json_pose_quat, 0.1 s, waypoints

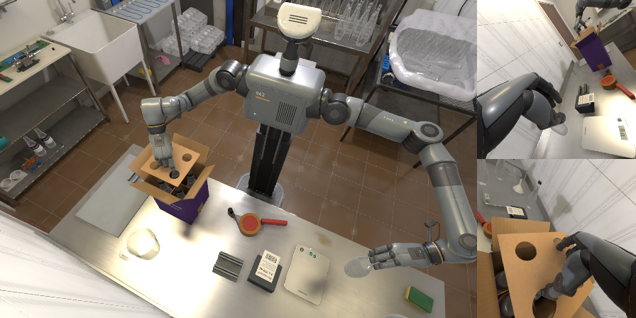R 456 -311 399, 1 0 -100, 80 60 1, 49, tips 17 1 123, 27 90 125, 6 44 74, -13 41 65. L 486 505 379, 17 -33 -93, -42 83 -37, 20, tips 17 -28 124, 25 -65 125, 6 -65 125, -14 -66 121. Base. Camera 841 112 1195, -53 -19 -83, -39 92 4
{"right": {"position": [0.456, -0.311, 0.399], "rotation": [0.006, 0.450, 0.893, 0.002], "gripper": 0.049, "thumb": [0.017, 0.001, 0.123], "index": [0.027, 0.090, 0.125], "middle": [0.006, 0.044, 0.074], "ring": [-0.013, 0.041, 0.065]}, "left": {"position": [0.486, 0.505, 0.379], "rotation": [0.043, -0.229, 0.955, -0.184], "gripper": 0.020, "thumb": [0.017, -0.028, 0.124], "index": [0.025, -0.065, 0.125], "middle": [0.006, -0.065, 0.125], "ring": [-0.014, -0.066, 0.121]}, "base": [0.000, 0.000, 0.000]}

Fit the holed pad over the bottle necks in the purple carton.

{"right": {"position": [0.456, -0.312, 0.388], "rotation": [0.007, 0.455, 0.891, 0.003], "gripper": 0.047, "thumb": [0.018, 0.003, 0.123], "index": [0.027, 0.088, 0.125], "ring": [-0.013, 0.041, 0.064]}, "left": {"position": [0.487, 0.505, 0.379], "rotation": [0.042, -0.224, 0.957, -0.181], "index": [0.025, -0.066, 0.126]}, "base": [0.000, 0.000, -0.001]}
